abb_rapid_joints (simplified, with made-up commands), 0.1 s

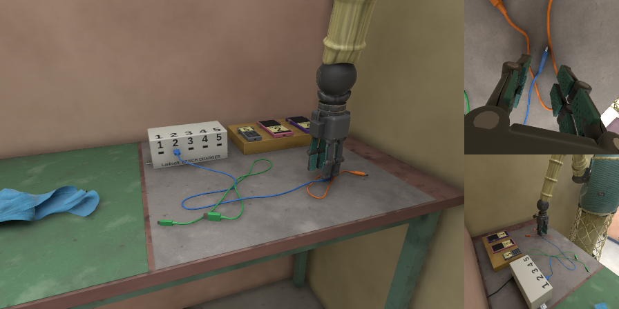R joints 132 1 -14 119 38 -16 65, 613 -344 49, 0 0 -100, -93 37 0, 40. Torso joints 816. Camera 333 307 394, 62 -67 -42, -74 -68 -1
MoveAbsJ [131.5,0.9,-14.3,119.1,38.4,-16.4,64.5], v10, fine, tool0;
g_MoveTo 39.8;
Set_torso [815.9];

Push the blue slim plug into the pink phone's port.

MoveAbsJ [131.6,0.7,-14.4,119.1,38.7,-16.5,64.9], v10, fine, tool0;
